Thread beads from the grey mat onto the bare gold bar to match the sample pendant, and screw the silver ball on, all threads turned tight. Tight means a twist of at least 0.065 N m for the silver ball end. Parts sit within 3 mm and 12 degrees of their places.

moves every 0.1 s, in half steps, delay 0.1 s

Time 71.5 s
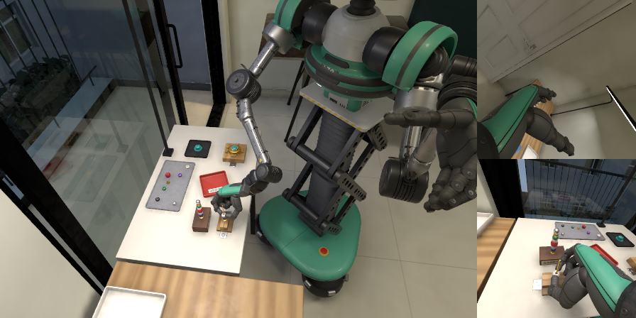C547 R481713394475589462417500555003t519533607i518559608m507543569r490541561l479540555e502649478 L556571319406494465469469590096t515512623i521394624m504394625r487393622l472396602e597651373

Rt500497500i500503500
Rt499495500i499507500m500500502r500500502l500500501
Rt499497500m500500504l500500502
Rm500500504
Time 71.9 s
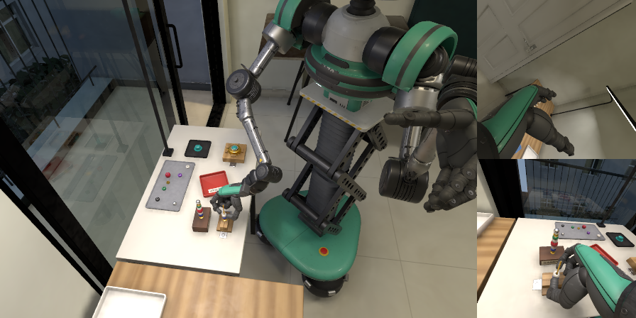C547 R481713394475589462417500555012t518527606i518565608m507543571r490541562l478540556e502649478 L556571319406494465469469590096t515512623i521394624m504394625r487393622l472396602e597651373

Rm500500503r500500502l500500502
hold
Rr500500502
Rm499500501l500499501
Rr500499501
Rr500499501
R501498502t499498500i500502500l501500501
R504488503
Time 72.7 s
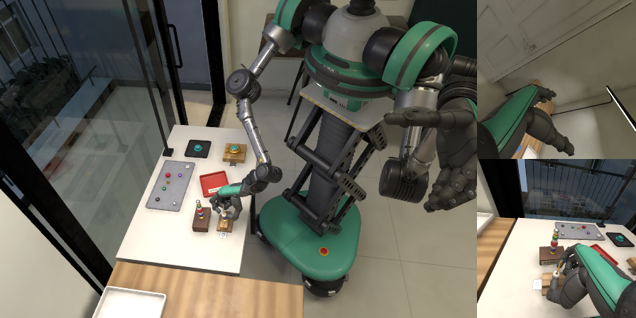C547 R481713394475589462417500555013t518527606i517567608m506543574r490540566l478539559e502649479 L556571319406494465469469590096t515512623i521394624m504394625r487393622l472396602e597651373

R505472506
R505446515
R501430526e464480526
R476452547e456482548
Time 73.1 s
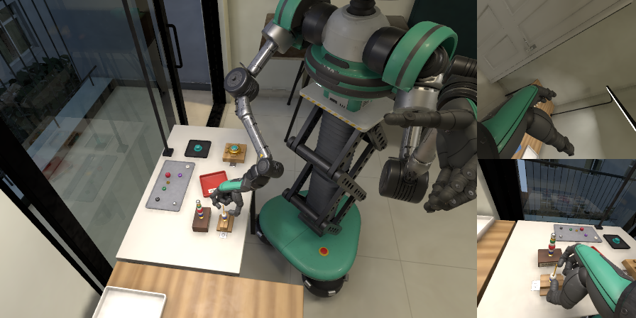C547 R482705397475589462417500555015t517525606i517568608m506543574r490540566l479539560e498647482 L556571319406494465469469590096t515512623i521394624m504394625r487393622l472396602e597651373

R448486567498500501500e454490571
R431510578e461494584
R427522580498500501500e468494585
R427524578e473492582
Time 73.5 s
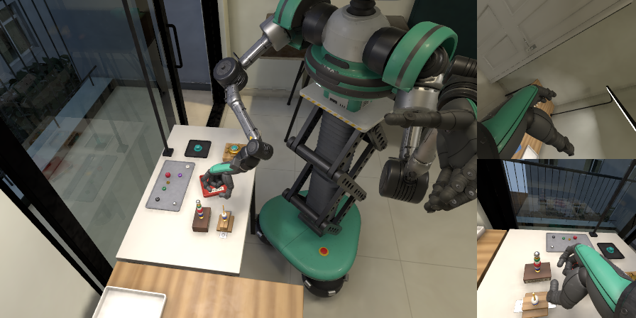C547 R473702409474588461417500555015t517525606i517568608m506543574r490540566l479539560e491645494 L556571319406494465469469590096t515512623i521394624m504394625r487393622l472396602e597651373

R427526580499500503500e478490579
R427524578497502504500e482488578
R428524577e487486575
R428526577498500501500e492486571
